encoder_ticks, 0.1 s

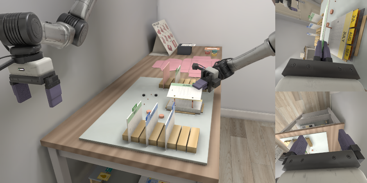R joints 35 15 -25 76 26 -103 20, 580 -222 1005, 0 0 -100, 0 -100 0, 94. L joints 4 42 -110 95 -99 -71 43, 89 136 866, 78 -58 -23, -28 0 -96, 3. Torso joints 641. Base. Camera 949 199 1224, -85 -34 -40, -34 94 -6
2441,2219,1765,2911,2347,881,2273,94,2097,2524,793,3127,924,1246,2540,3,641,0,0,2048

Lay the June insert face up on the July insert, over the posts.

2441,2219,1765,2911,2347,881,2273,94,2096,2522,794,3123,925,1246,2542,0,641,0,0,2048
